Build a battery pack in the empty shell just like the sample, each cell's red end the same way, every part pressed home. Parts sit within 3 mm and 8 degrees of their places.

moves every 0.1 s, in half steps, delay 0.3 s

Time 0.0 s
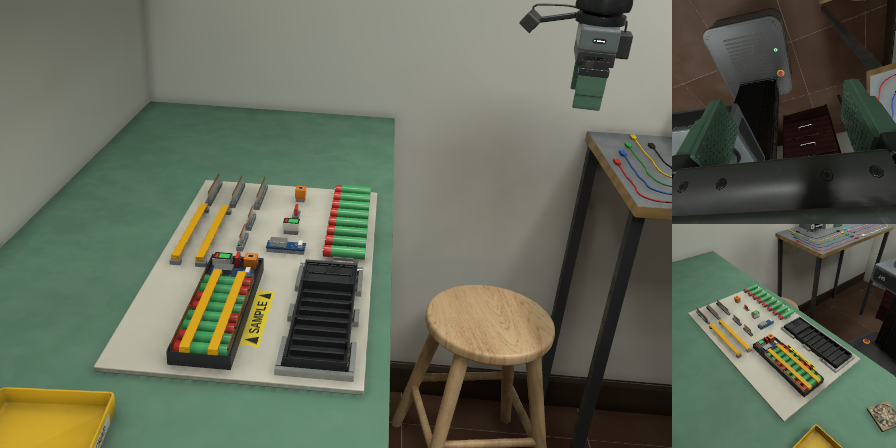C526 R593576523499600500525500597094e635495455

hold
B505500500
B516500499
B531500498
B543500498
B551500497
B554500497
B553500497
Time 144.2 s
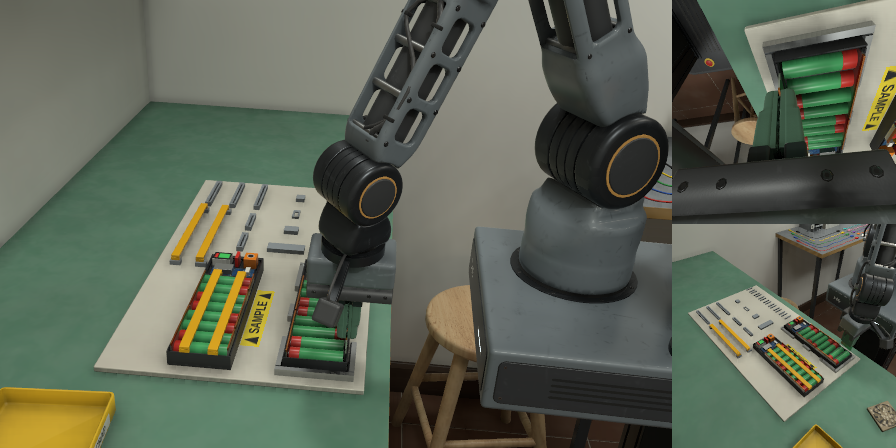C526 R503622429500599512400499508000e545501440

R500506498
R500504498498500500500
R500504500492500500500
R500504502486500499500
R502506502485500501500
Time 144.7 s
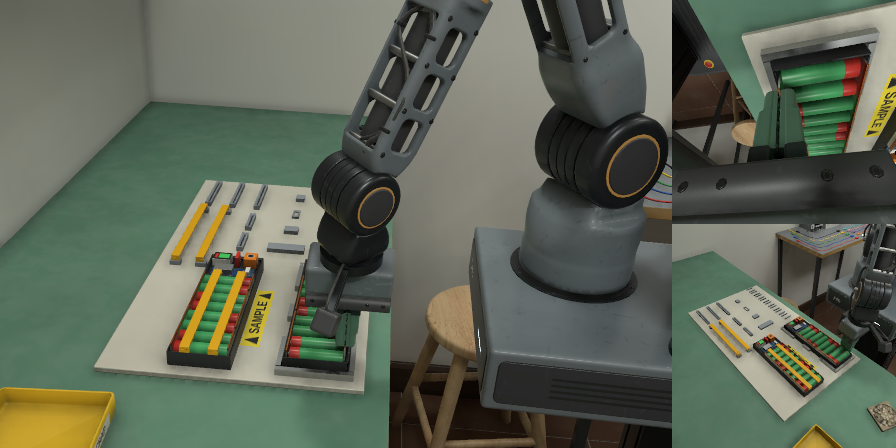C526 R503624428500599512400499508000e543502440

R502510502487500502500
R500510502492500500500
R500510502
R500510502
R500508502
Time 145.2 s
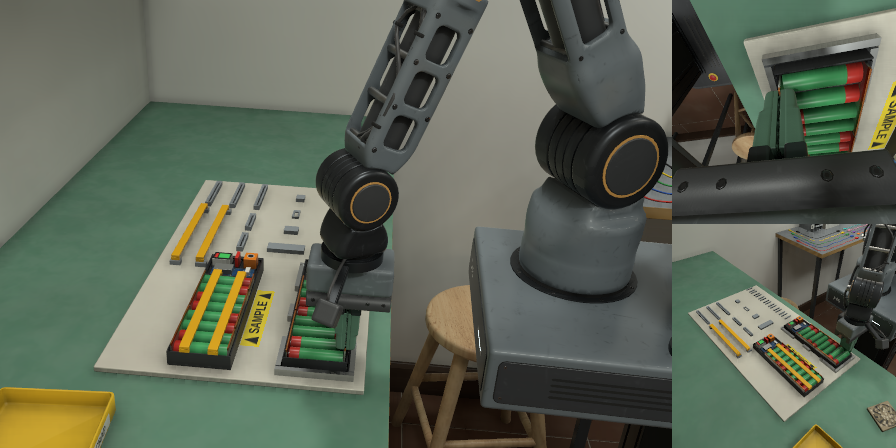C526 R503626429500600501400500508000e542502442

hold
hold
R500500500500500500510
R500500500500500500508
hold
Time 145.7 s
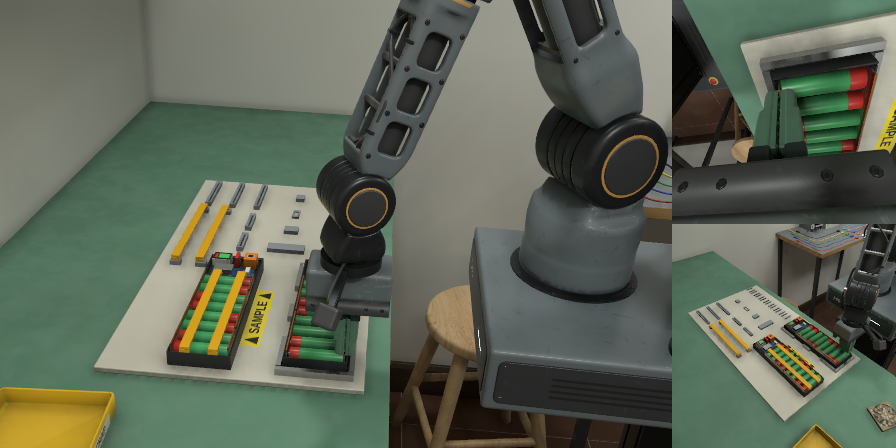C526 R503628429500600500400500508000e540503442

hold
hold
hold
R500498500
R497484504
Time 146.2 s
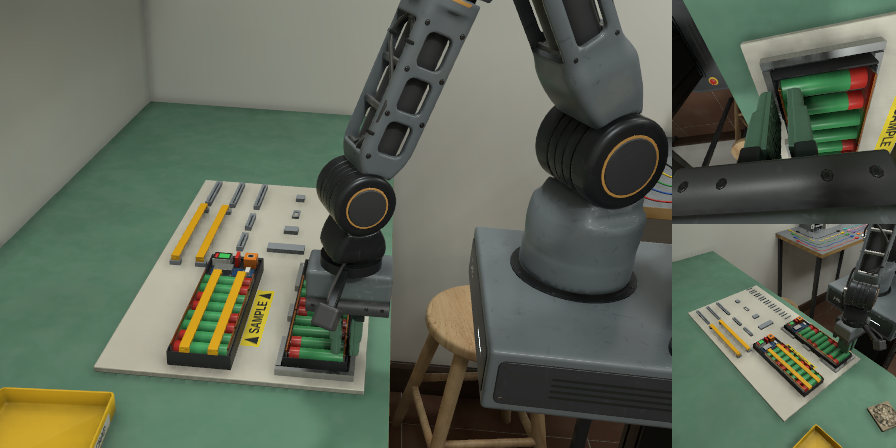C526 R503628429500600500400500508007e540503442

R492470511500500500517
R477468536
R459476561
R448488577
R443498584
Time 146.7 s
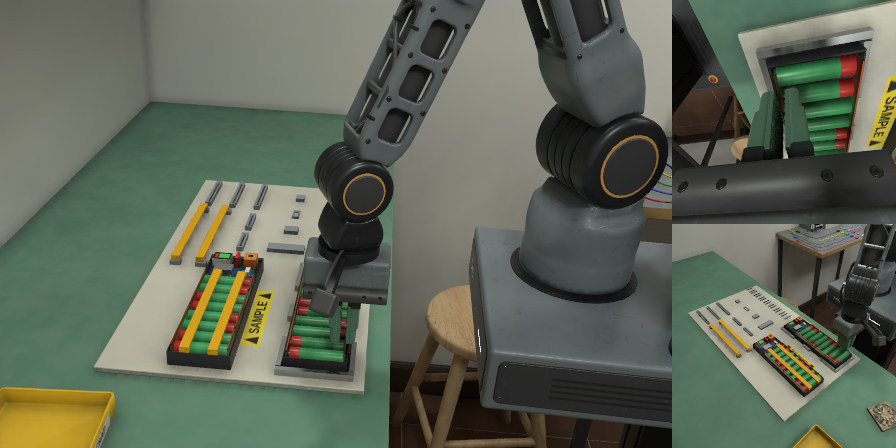C526 R502624431499600500400500508008e543502443

R442500588
R441502590
R442502588
R440500588
R440500588
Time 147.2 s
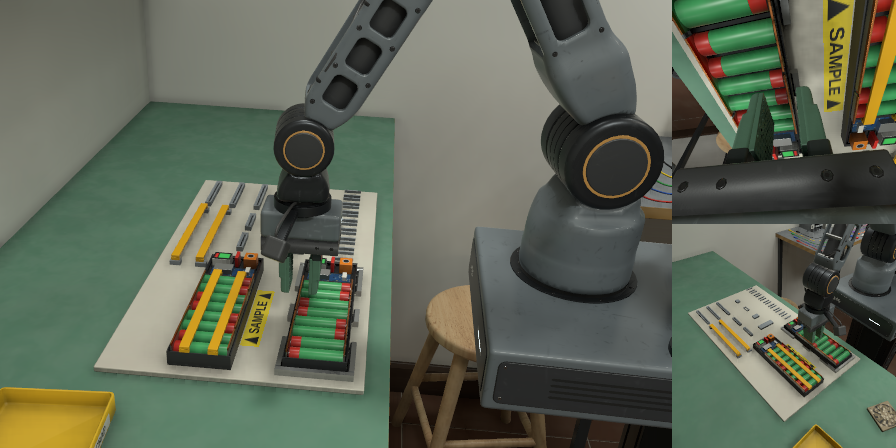C526 R485621456500600499400500508024e537504455

R442502588
R442502588
R440502588
R440502588
R442502588
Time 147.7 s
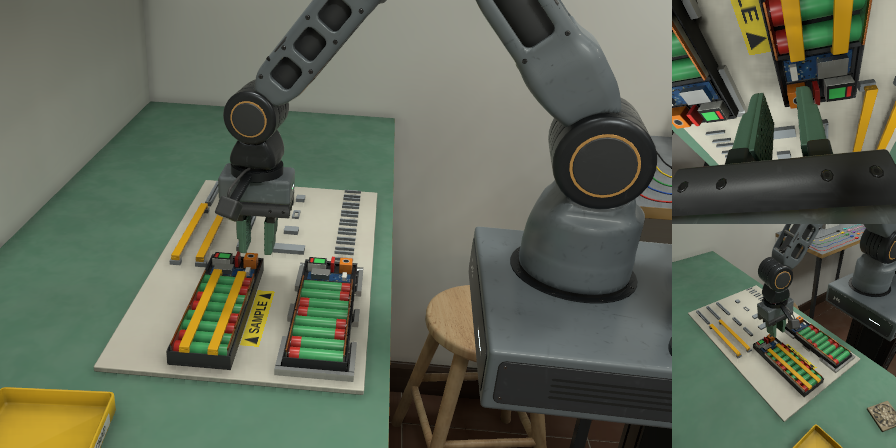C526 R469621481500600499400500507024e527512466

R445508581
R452516570
R468524547
R486528522
R495520507
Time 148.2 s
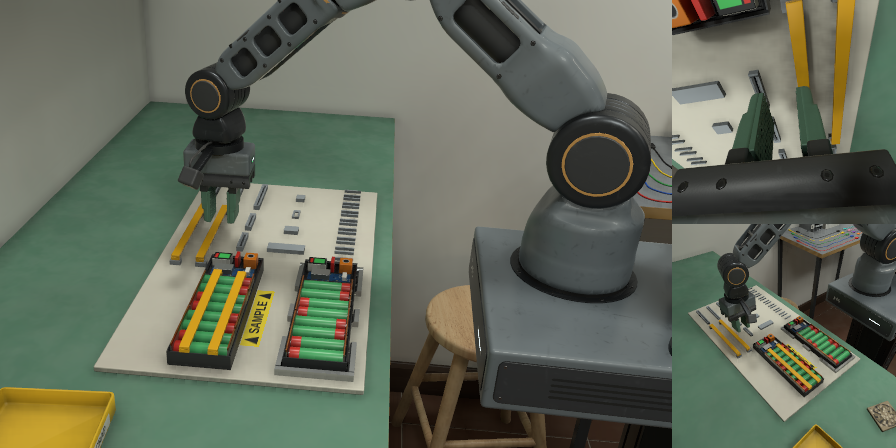C526 R454623504500600499400500507024e518525478

R498508502
hold
hold
R500508498
R500516498
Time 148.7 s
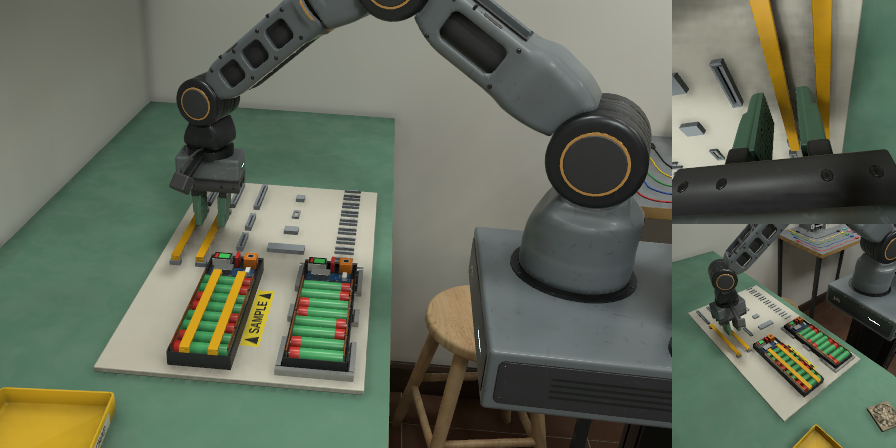C526 R452627507499600500400499507024e516529480

R500518498
R500514500
hold
hold
R500500500500500500476
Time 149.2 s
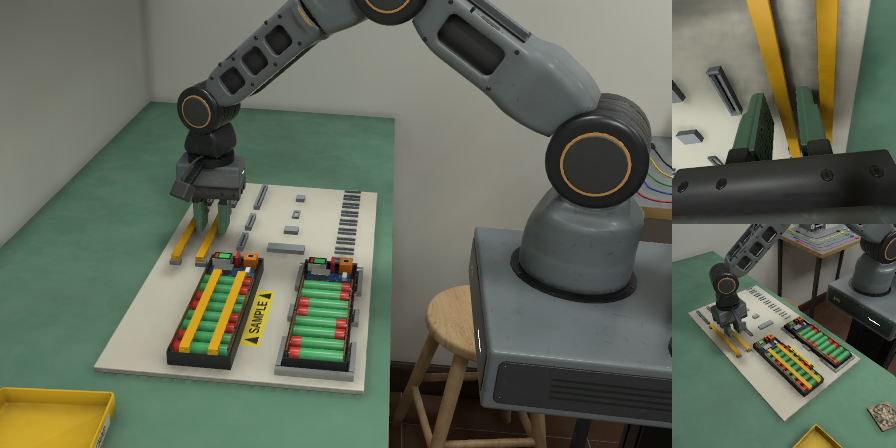C526 R452631506499600500400499507024e515530480

hold
hold
hold
hold
hold
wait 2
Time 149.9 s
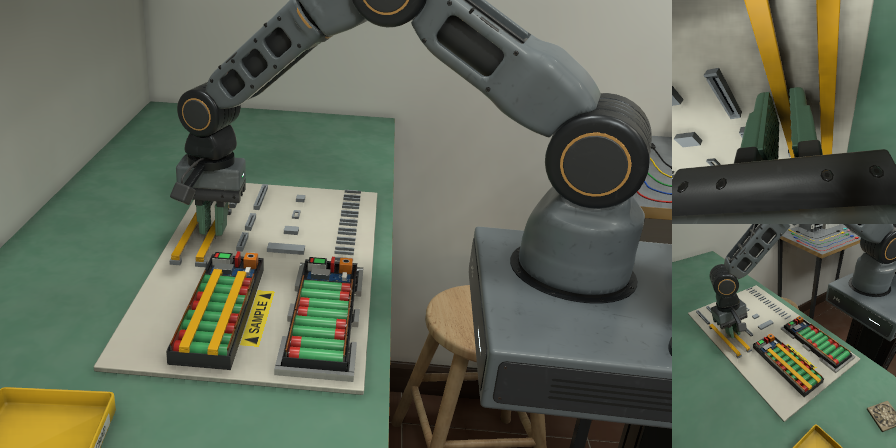C526 R452631506499600500400499507011e515530480

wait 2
R500482500
R503462495
R519452475
R538454454
R554470435
R562490423
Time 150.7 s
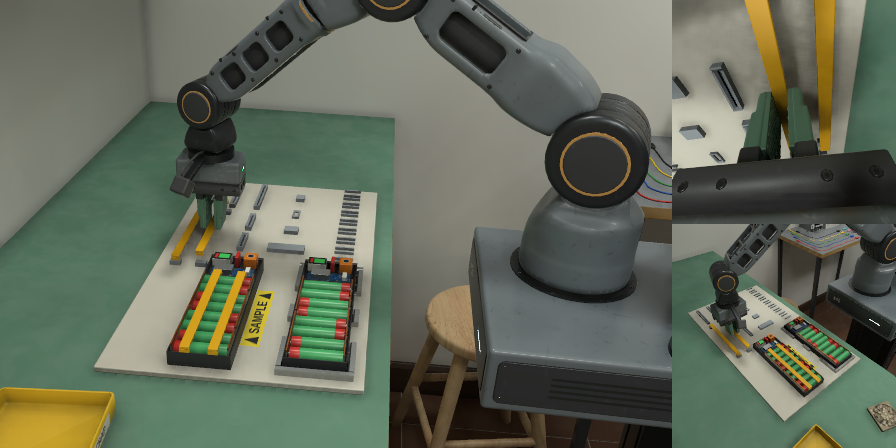C526 R453625505499600500400499508011e518525478

R565498419
R565500419
R565500419
R565500419
R565500419
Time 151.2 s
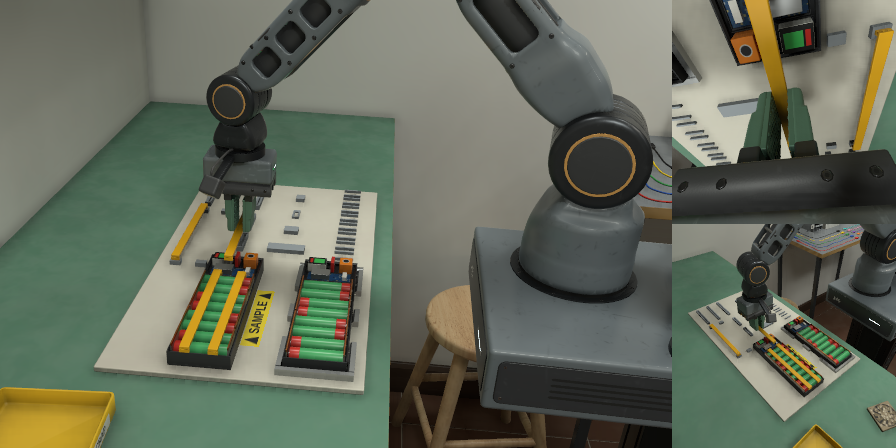C526 R467620488499600500400499508011e527513469

R565500419
R565500419
R563500421
R559504426
R552510435
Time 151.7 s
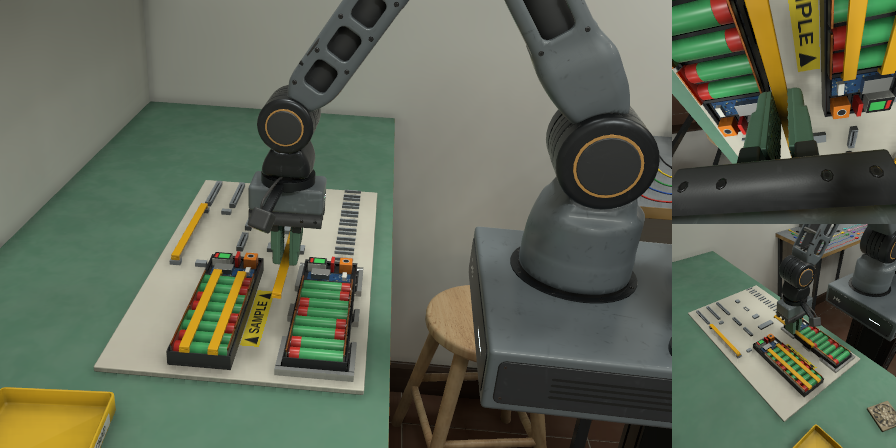C526 R486620463499600500400499508011e539503457

R533518458
R516524479
R504518493
R500506498
hold
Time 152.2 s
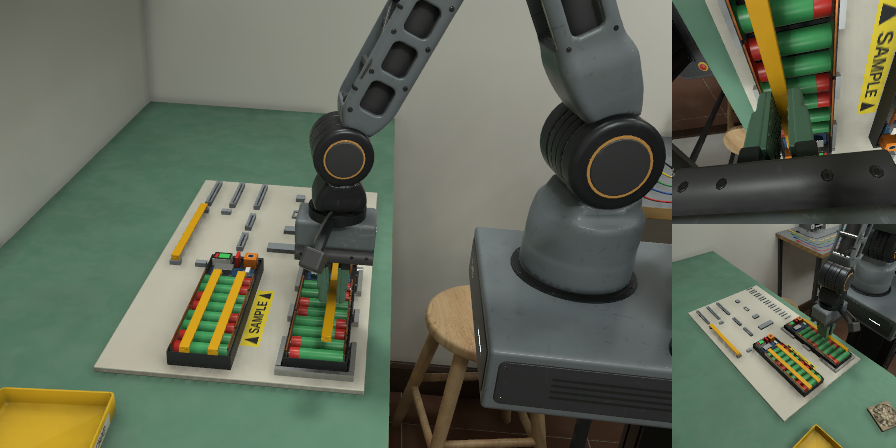C526 R499623446499600500400499508011e543501451

hold
R500504500498502500500
R500508500
R498510502
R498510500
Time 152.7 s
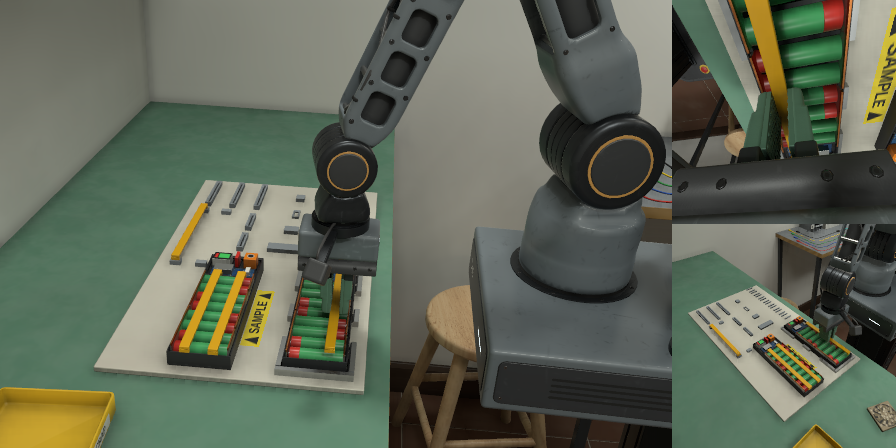C526 R500625446499600500400499508011e542501450

R500510500
R500508500
R500510500
R500514500
R500516500
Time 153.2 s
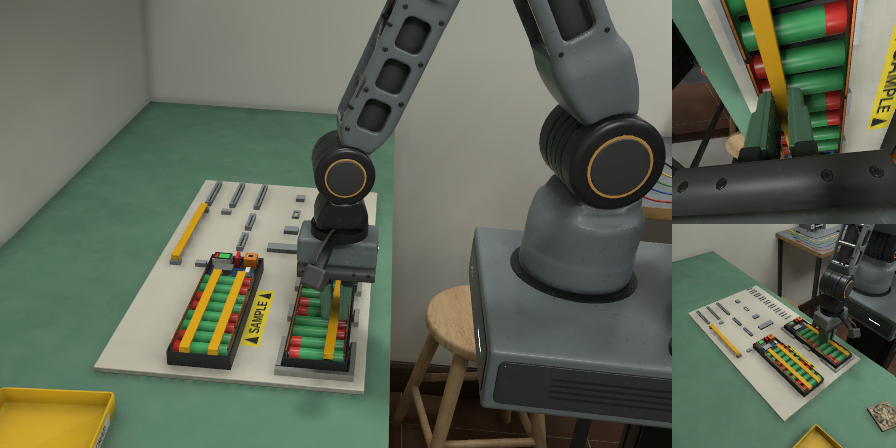C526 R500628446500600499400500509011e539503450

R498516500
hold
hold
R500508500
R500500500
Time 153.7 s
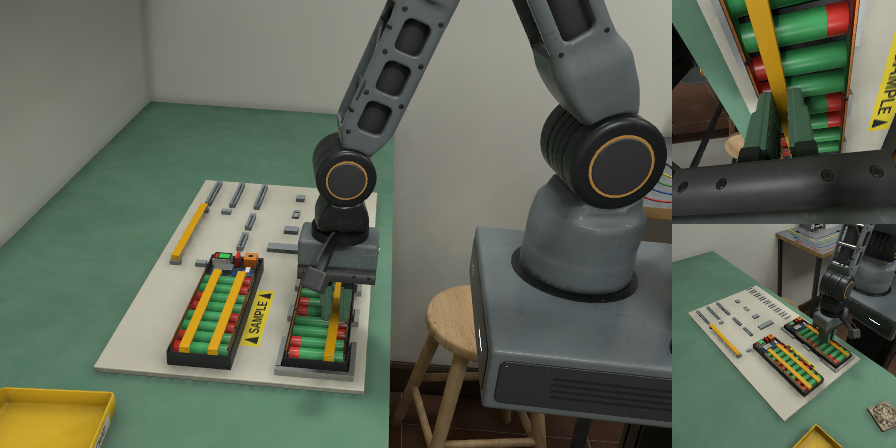C526 R500628446500600499400500508011e539503450

R500498500
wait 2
R500498500500500500510
R500498500500500500503
R497490504
R492472509
R475464526500500500510
R454476548
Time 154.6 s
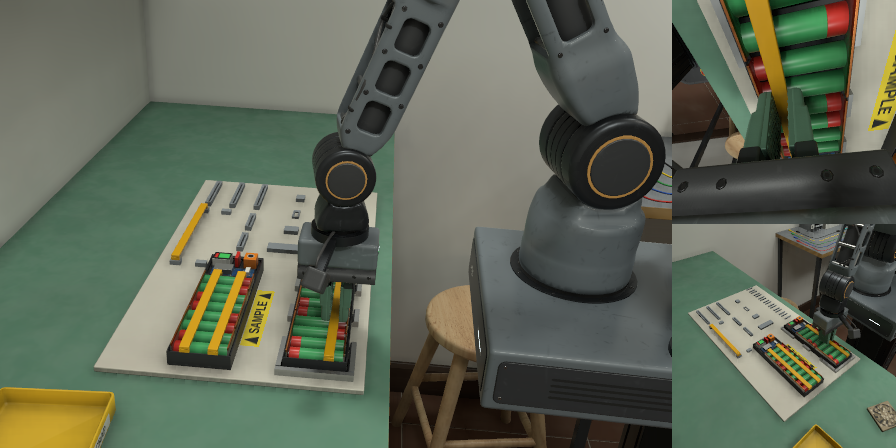C526 R500627446500600499400500508014e540503450

R436488565
R430496574
R430500578
R427502579
R425502579
